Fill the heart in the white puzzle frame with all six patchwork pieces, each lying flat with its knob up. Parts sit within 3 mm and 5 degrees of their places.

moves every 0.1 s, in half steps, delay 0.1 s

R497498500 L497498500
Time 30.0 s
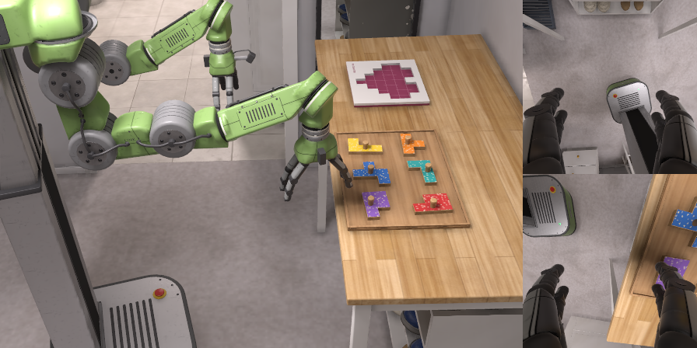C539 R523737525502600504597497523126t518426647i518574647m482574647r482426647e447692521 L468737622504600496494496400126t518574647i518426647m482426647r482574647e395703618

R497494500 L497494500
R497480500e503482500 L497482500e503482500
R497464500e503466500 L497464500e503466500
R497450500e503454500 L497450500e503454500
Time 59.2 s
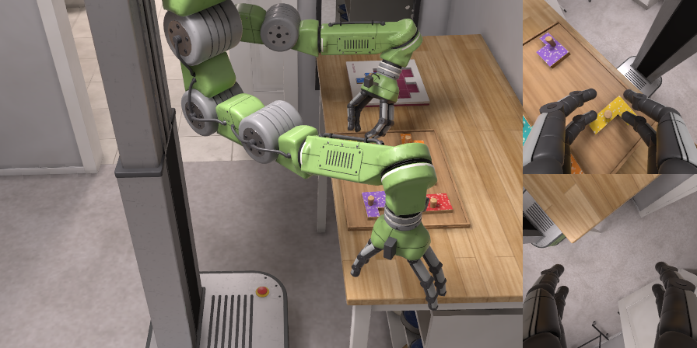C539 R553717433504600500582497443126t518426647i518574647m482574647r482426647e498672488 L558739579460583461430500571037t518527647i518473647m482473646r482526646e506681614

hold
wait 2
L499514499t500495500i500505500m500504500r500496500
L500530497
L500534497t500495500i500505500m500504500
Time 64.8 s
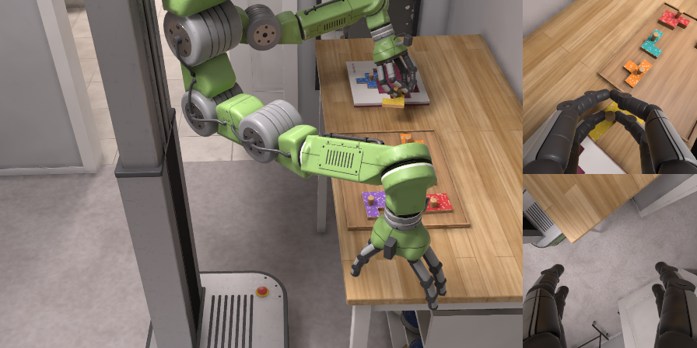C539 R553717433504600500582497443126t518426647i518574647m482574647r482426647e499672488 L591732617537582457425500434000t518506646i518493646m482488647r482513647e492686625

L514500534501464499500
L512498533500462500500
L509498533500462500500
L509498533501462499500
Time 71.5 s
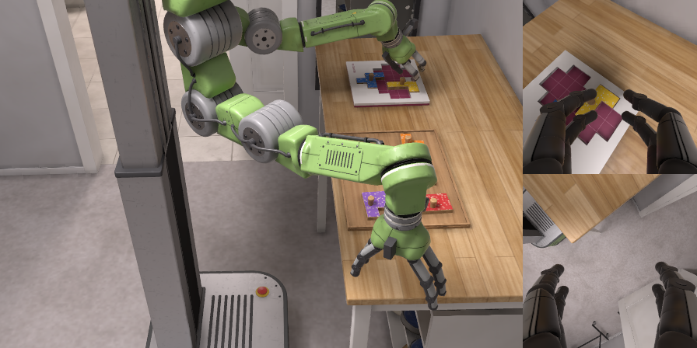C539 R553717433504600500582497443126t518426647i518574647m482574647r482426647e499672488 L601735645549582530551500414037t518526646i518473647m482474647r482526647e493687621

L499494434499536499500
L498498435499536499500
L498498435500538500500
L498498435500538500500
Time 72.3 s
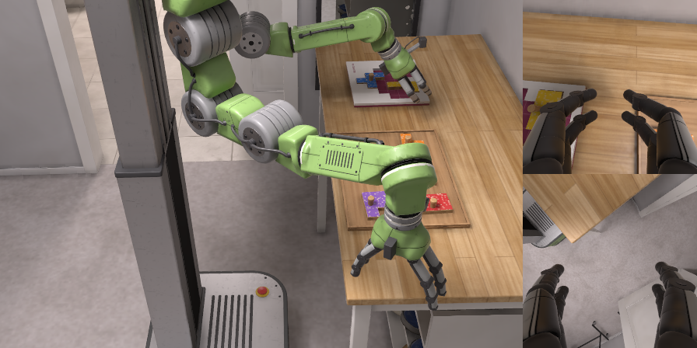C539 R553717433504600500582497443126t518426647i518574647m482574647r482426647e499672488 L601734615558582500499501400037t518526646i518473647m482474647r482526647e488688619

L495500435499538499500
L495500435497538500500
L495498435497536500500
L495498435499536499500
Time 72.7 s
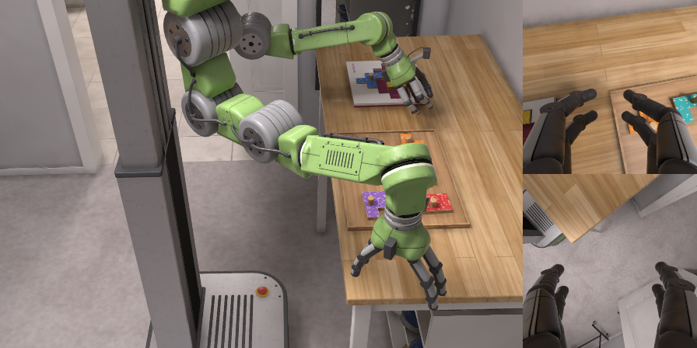C539 R553717433504600500582497443126t518426647i518574647m482574647r482426647e499672488 L601734600556582484471500404037t518526646i518473647m482474647r482526647e489688618

L494500436500536500500
L494500436500536500500
L494498436497536500500
L494500436497536500500
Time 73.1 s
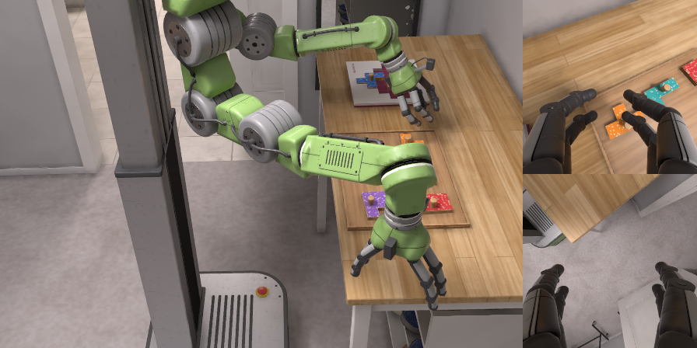C539 R553717433504600500582497443126t518426647i518574647m482574647r482426647e499672488 L600734585550581470447501415037t518526646i518473647m482474647r482526647e493688616

L492500435500538500500
L492500435500538500500
L491502436497536500500
L492502435497536500500
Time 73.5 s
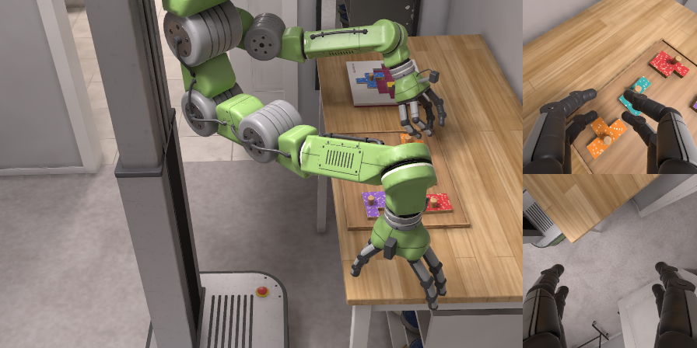C539 R553717433504600500582497443126t518426647i518574647m482574647r482426647e498672488 L598735572541582459428501431037t518526646i518473647m482474647r482526647e497687614

L492502438500536500500
L492502446500530500500
L495502458497524500500
L496504470497518500500
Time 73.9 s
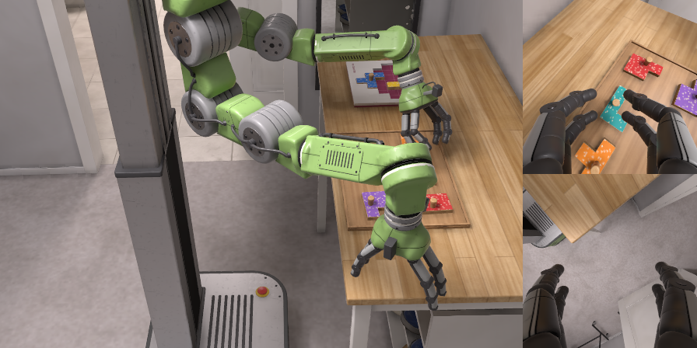C539 R553717433504600500582497443126t518426647i518574647m482574647r482426647e498672488 L597736556528581449412501453037t518526646i518473647m482474647r482526647e505685609

L496506482500512500500
L494508491
L496510499
L499508501499500499500
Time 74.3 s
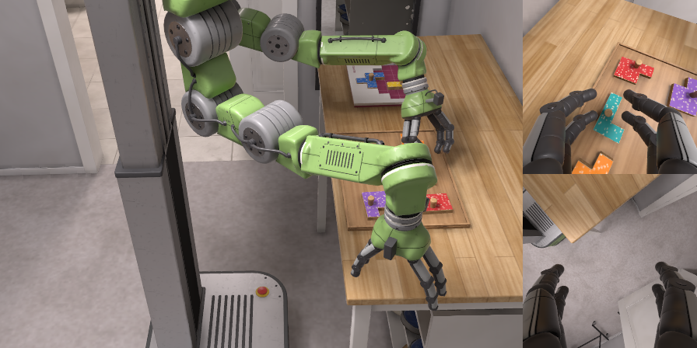C539 R553717433504600500582497443126t518426647i518574647m482574647r482426647e498672488 L596738552524581447408500460037t518526646i518473647m482474647r482526647e507685608

L499504501
hold
hold
hold
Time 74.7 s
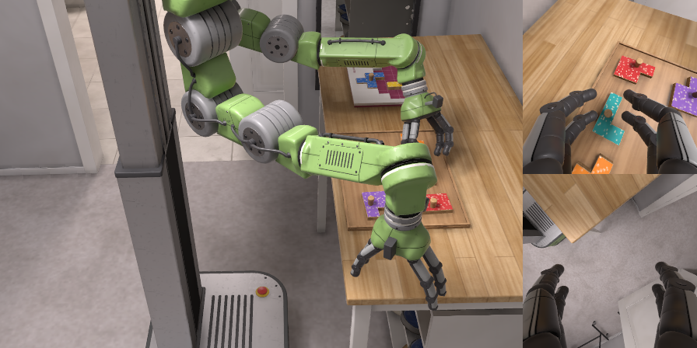C539 R553717433504600500582497443126t518426647i518574647m482574647r482426647e498672488 L596739552524581446408501460037t518526646i518473647m482474647r482526647e507686608

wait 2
L501514501t500496500i500505500m500505500r500495500
L503528500
L503534500499500501500t500496500i500505500m500505500r500495500
L500532500t500496500i500505500m500505500r500495500
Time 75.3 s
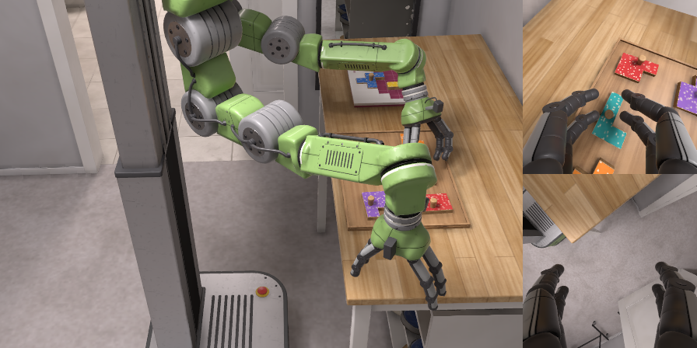C539 R553717433504600500582497443126t518426647i518574647m482574647r482426647e498672488 L597744552523581446408500460029t518523646i518478647m482478647r482522647e508687608

L499522501t500496500i500505500m500505500r500495500
L497514503t500496500i500505500m500505500r500495500
Lt500496500i500505500m500505500r500495500
Lt500496500i500505500m500505500r500495500
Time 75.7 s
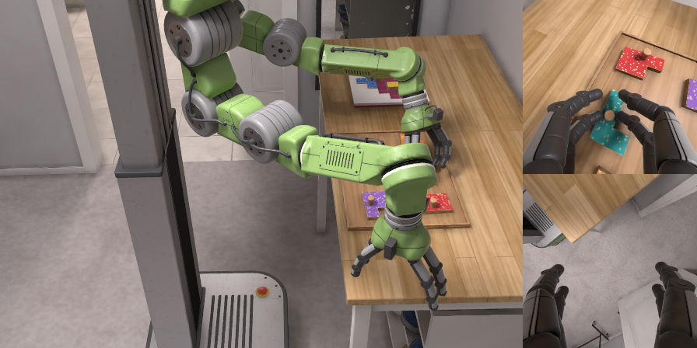C539 R553717433504600500582497443126t518426647i518574647m482574647r482426647e498672488 L597748552523581446408500460019t518518646i518483647m482483647r482517647e509688608

Lt500496500i500505500m500501500r500499500
L499500501t500496500i500505500m500499500r500501500
Lt500496501i500505500m500498500
Lt500496500i500505500
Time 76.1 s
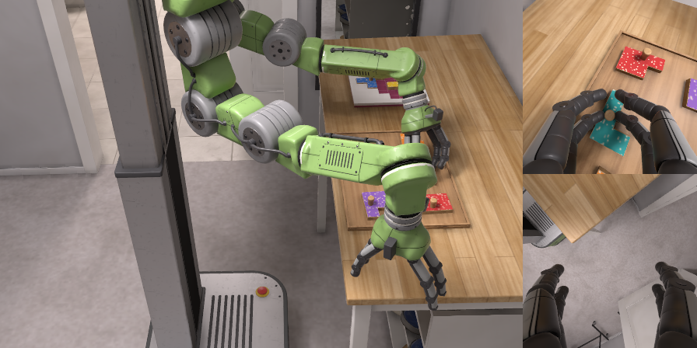C539 R553717433504600500582497443126t518426647i518574647m482574647r482426647e498672488 L597748552523581446408500460008t518513646i518489647m482485647r482515647e509688608

Lt500495500i500505500
Lt500495500i500505500
Lt500495500i500505500
Lt500497500i500501500m500501500r500499500
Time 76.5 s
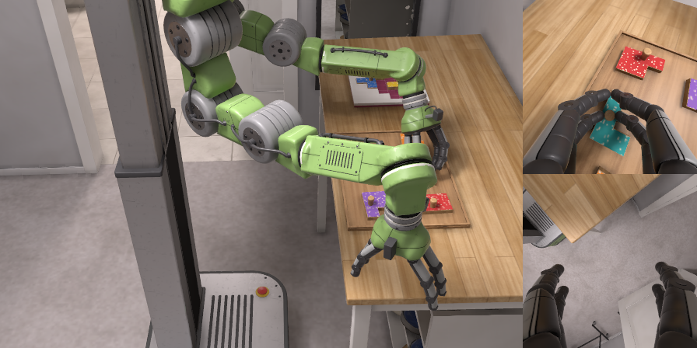C539 R553717433504600500582497443126t518426647i518574647m482574647r482426647e498672488 L597748552523581446408500460000t518507647i518494647m482484647r482516647e509688608

Lt500492496i500512494m500513495r500487495
Lt500489494i500517491m500518493r500482493
Lt500497498i500507497m500505498r500495498
Li500506498m500504499r500496499
L497496503t500498499i500505498
L497490503
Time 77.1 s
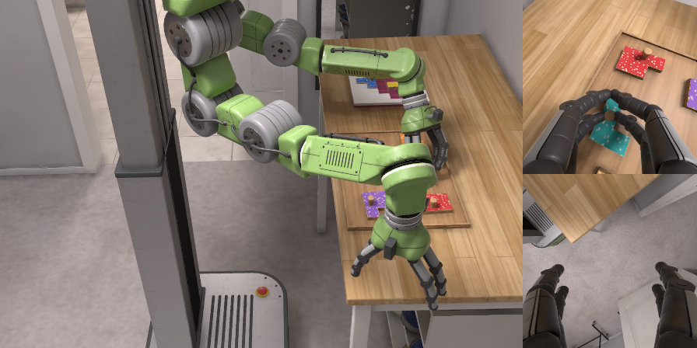C539 R553717433504600500582497443126t518426647i518574647m482574647r482426647e498672488 L597748552523581446408500460000t518507646i518495647m482487646r482513646e509688608

L499480501
L499468501
L497460503t500498499
L497460503
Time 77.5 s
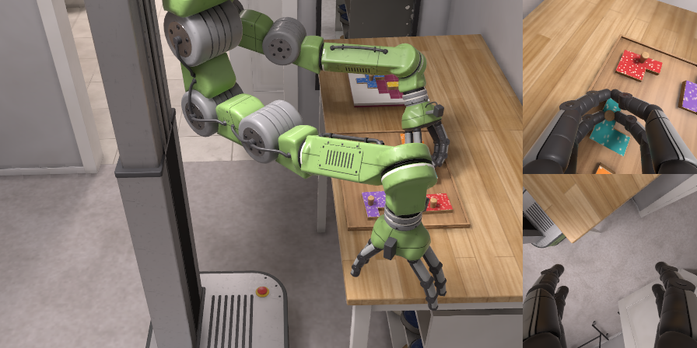C539 R553717433504600500582497443126t518426647i518574647m482574647r482426647e498672488 L597744552524581446408500460000t518507646i518495647m482487646r482513646e508687608

L499466501i500504498
L499478501
Li500504498
hold
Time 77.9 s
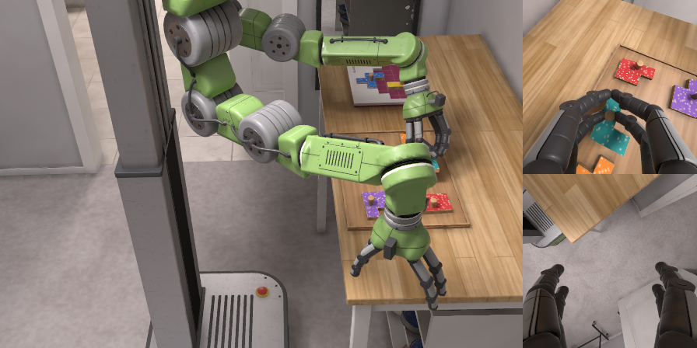C539 R553717433504600500582497443126t518426647i518574647m482574647r482426647e498672488 L597737552524581446408500460000t518507646i518495646m482487646r482513646e508685608

hold
L500490523500492500500
L501482547500482500500
L502480571500472500500
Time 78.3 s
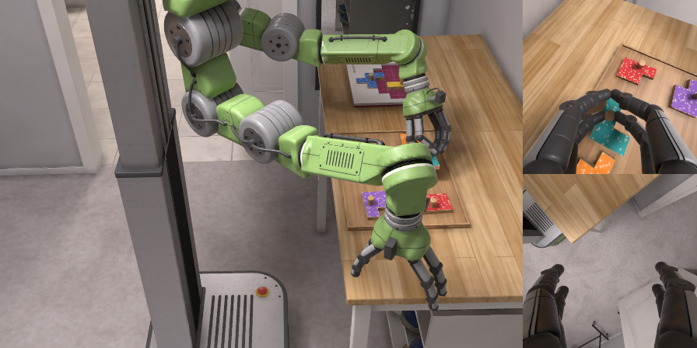C539 R553717433504600500582497443126t518426647i518574647m482574647r482426647e498672488 L598735556527581448411500454000t518507646i518495646m482487646r482513646e506685610

L503484586500466500500
L504488593500464500500
L504490593500464500500
L503494592501464499500
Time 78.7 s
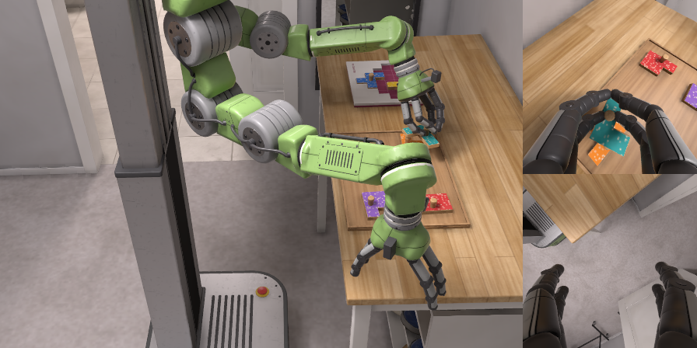C539 R552717433504600500582497443126t518426647i518574647m482574647r482426647e498672488 L599733576539581456426499433000t518507646i518495646m482487646r482513646e498686615

L503496592501464499500
L502496591500464500500
L500496592501464501500
L497498592501464501500
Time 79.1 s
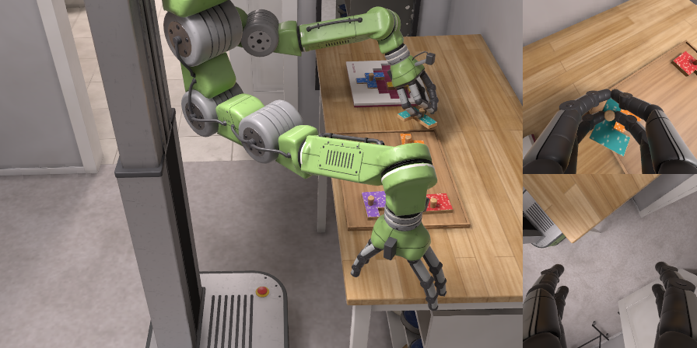C539 R553717433504600501582497443126t518426647i518574647m482574647r482426647e499672488 L600732593549581467444500417000t518507646i518495646m482487646r482513646e493686618

L496500593501464499500
L495500592501464499500
L495500592501464501500
L492498592501464501500
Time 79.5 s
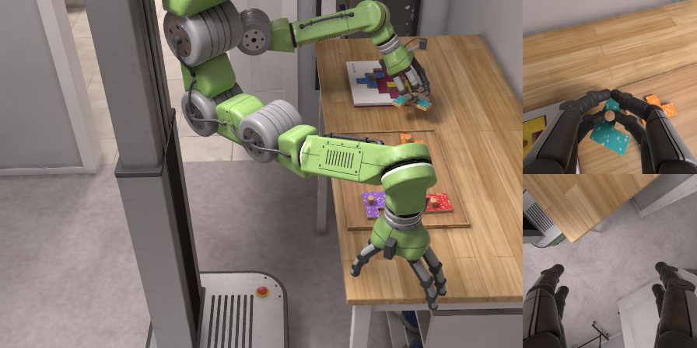C539 R553717433504600500582497443126t518426647i518574647m482574647r482426647e499672488 L600732616556581483471500404000t518507646i518495646m482487646r482513646e488686621

L490500593500464500500
L489500592501464499500
L487500593503464500500
L487500593501462501500
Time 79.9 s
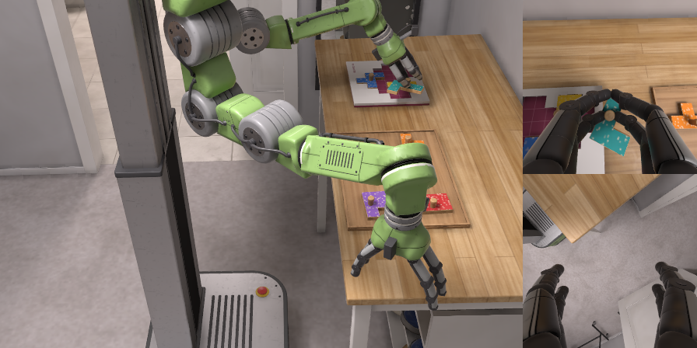C539 R553717433504600500582497443126t518426647i518574647m482574647r482426647e499672488 L598732637558581499498500400000t518507646i518495646m482487646r482513646e486686623

L486502592500462500500t500498499
L485504593501464499500
L485506590503466500500
L486506578501470501500i500503499
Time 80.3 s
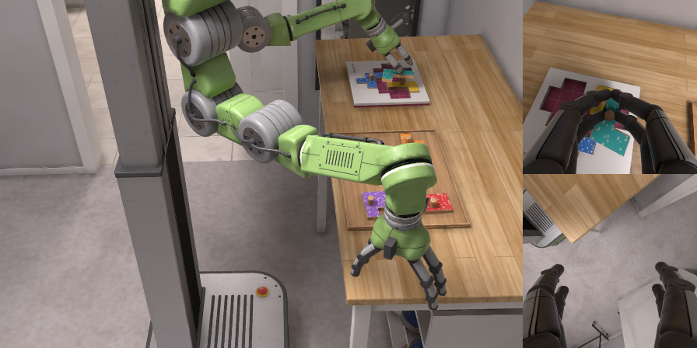C539 R553717433504600500582497443126t518426647i518574647m482574647r482426647e499672488 L596733657557581514525500403000t518508646i518495646m482487646r482513646e487686625

L488508562500474500500i500503499
L491510545500482500500i500503499
L493512530500488500500i500503498
L496512515
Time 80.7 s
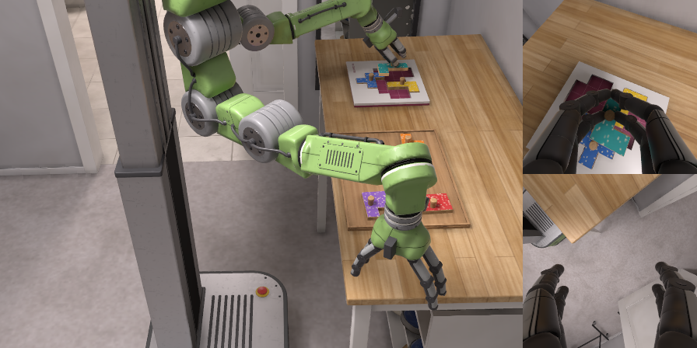C539 R553717433504600500582497443126t518426647i518574647m482574647r482426647e499672488 L594735667554582521538499407000t518508646i518494647m482487646r482513646e488687626

L497512506
L499508501
L497504500t500498499
L497502500
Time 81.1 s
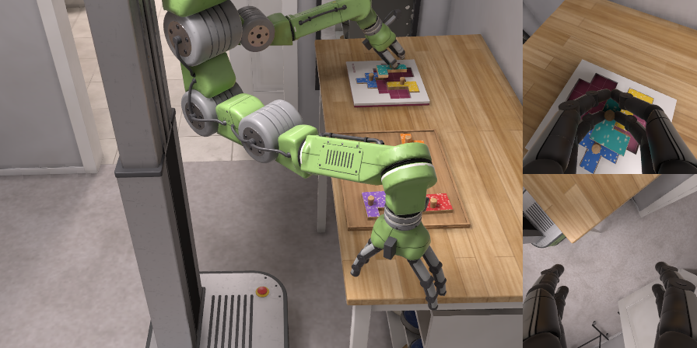C539 R553717433504600500582497443126t518426647i518574647m482574647r482426647e499672488 L594737668554581522539500408000t518507646i518494646m482487646r482513646e488687627

hold
hold
Lt500498499i500504499
hold
hold
Li500504498
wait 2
L499512499500498500500
L499524499
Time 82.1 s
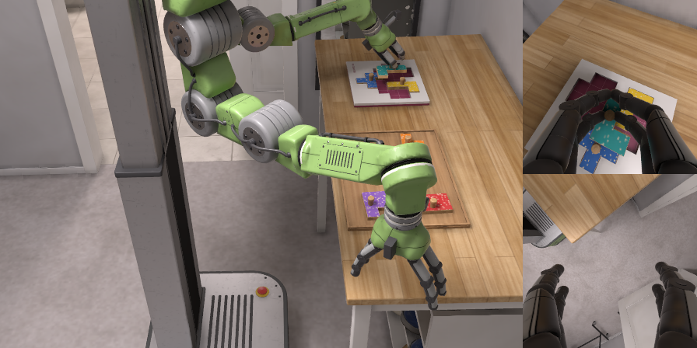C539 R553717433504600500582497443126t518426647i518574647m482574647r482426647e499672488 L594738668554581523539500408000t518508646i518495646m482487646r482513646e488688627

L499530499
L499528501
L499522501
L499514501
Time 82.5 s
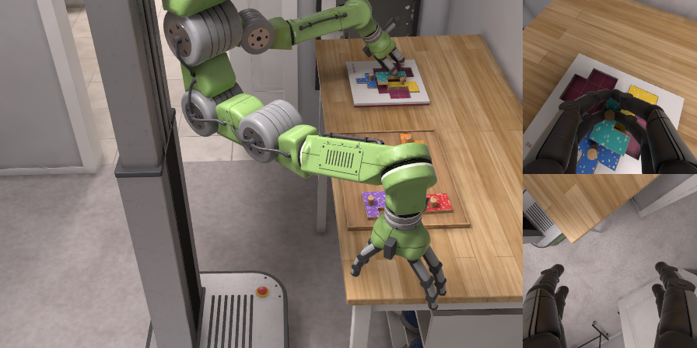C539 R553717433504600500582497443126t518426647i518574647m482574647r482426647e499672488 L594744668553582523540500408000t518508646i518495646m482487646r482513646e488689627

L497510500
L497510500
L499508501
L499506501
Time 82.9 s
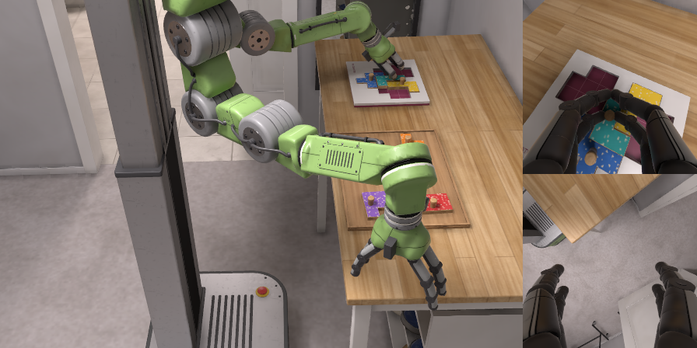C539 R553717433504600500582497443126t518426647i518574647m482574647r482426647e499672488 L594747668553581523540500408000t518508646i518495646m482487646r482513646e488690627

hold
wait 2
Lt500500499i500501499m500503499r500497499
Lt500509500i500491500m500496500r500504500
Lt500518501i500481501m500489501r500511501
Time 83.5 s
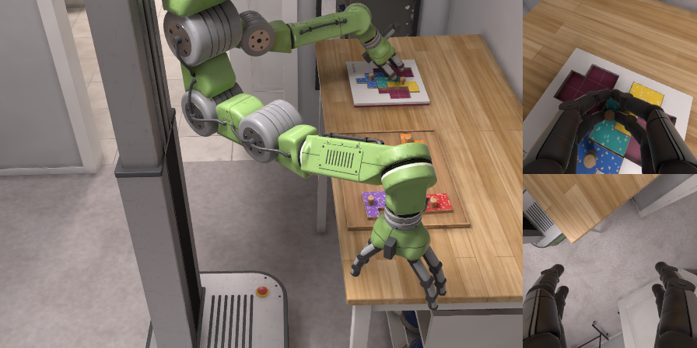C539 R553717433504600500582497443126t518426647i518574647m482574647r482426647e499672488 L594748668553581523540500408000t518508646i518494646m482487646r482513646e488691627

Lt500519501i500478501m500487501r500513501
Lt500512500r500512500
L499500501i500492500m500494500r500508500
Li500498500r500506500
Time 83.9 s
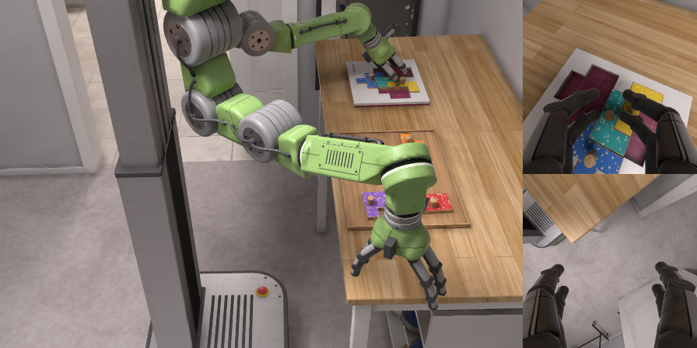C539 R553717433504600500582497443126t518426647i518574647m482574647r482426647e499672488 L594748668553581523540500408038t518527646i518474647m482475647r482525646e488691627

hold
L499486501t500499500
L499462501i500501500
L497450497500506500500r500499500
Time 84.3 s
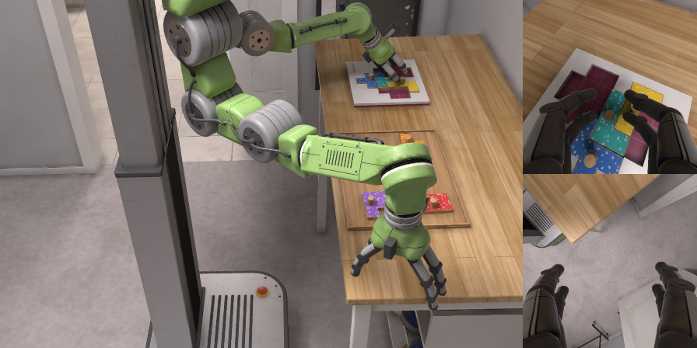C539 R553717433504600500582497443126t518426647i518574647m482574647r482426647e499672488 L594745668553581523540500408039t518527646i518473647m482473647r482529647e488689627

L496458487500514500500r500498500
L496472476500522500500r500497500
L496478467500530500500r500498500
L495482463500536500500
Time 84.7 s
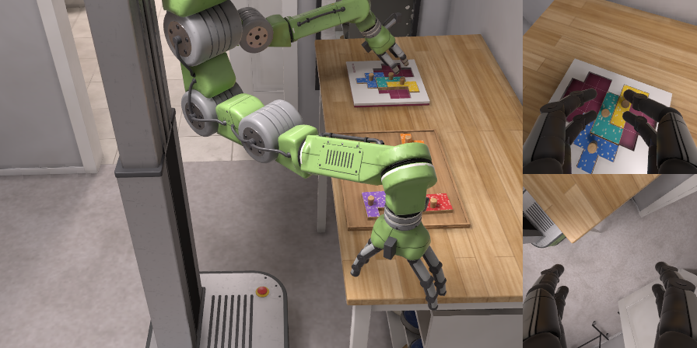C539 R553717433504600500582497443126t518426647i518574647m482574647r482426647e499672488 L594738665555581518531500405037t518527646i518473647m482473647r482528647e487688626

L493486462500538500500
L493492462499538501500
L496494462499538501500
L496496462497538500500
